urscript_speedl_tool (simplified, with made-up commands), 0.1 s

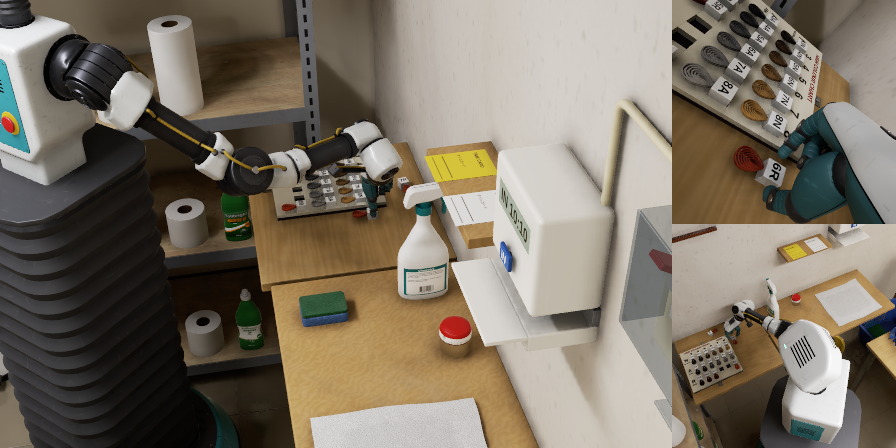R 25 1238 1801, 0 100 4, -9 -4 100, 19, tips 14 23 125, 16 70 126, 6 44 74, -10 41 66, -21 39 59. Base. Camera 2092, -3 58 81, 100 5 0

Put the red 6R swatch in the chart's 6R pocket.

speedl(in_tool([0.000, -0.002, 0.023, 0.00, 0.00, 0.00]), a=5)
rq_move(223)
set_thumb([-0.001, 0.024, 0.000])
set_index([-0.001, -0.019, 0.001])
set_middle([0.000, 0.000, 0.000])
set_ring([0.000, 0.000, 0.000])
set_little([0.000, 0.000, 0.000])
set_base([0.000, 0.000, 0.00])
